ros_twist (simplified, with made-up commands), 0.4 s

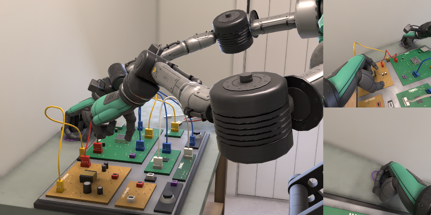R 728 -105 -5, 3 24 -97, 99 -12 1, 0, tips 18 39 106, 20 51 108, 6 44 67, -10 40 60, -21 40 54. L 530 114 124, 4 -36 -93, -100 -9 -1, 26, tips 15 -18 124, 15 -75 125, 6 -44 74, -10 -40 66, -21 -39 60. Base. Camera 183 1012 514, 25 -91 -32, -97 -26 0

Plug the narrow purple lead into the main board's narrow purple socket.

right_twist: {linear: {x: 0.000, y: -0.005, z: 0.045}, angular: {x: 0.00, y: 0.00, z: 0.02}}
right_gripper: {position: 0.000}
right_thumb: {thumb_x: 0.000, thumb_y: 0.000, thumb_z: 0.000}
right_index: {index_x: 0.000, index_y: 0.000, index_z: 0.000}
right_middle: {middle_x: 0.000, middle_y: 0.003, middle_z: -0.007}
right_ring: {ring_x: 0.000, ring_y: 0.002, ring_z: -0.004}
right_little: {little_x: -0.001, little_y: 0.002, little_z: -0.003}
left_twist: {linear: {x: 0.000, y: 0.000, z: 0.000}, angular: {x: 0.00, y: 0.00, z: 0.00}}
left_gripper: {position: 0.027}
left_thumb: {thumb_x: 0.000, thumb_y: 0.000, thumb_z: 0.000}
left_index: {index_x: 0.000, index_y: 0.000, index_z: 0.000}
left_middle: {middle_x: 0.000, middle_y: 0.000, middle_z: 0.000}
left_ring: {ring_x: 0.000, ring_y: 0.000, ring_z: 0.000}
left_little: {little_x: 0.000, little_y: 0.000, little_z: 0.000}
cmd_vel: {linear: {x: 0.000, y: 0.000}, angular: {z: 0.000}}
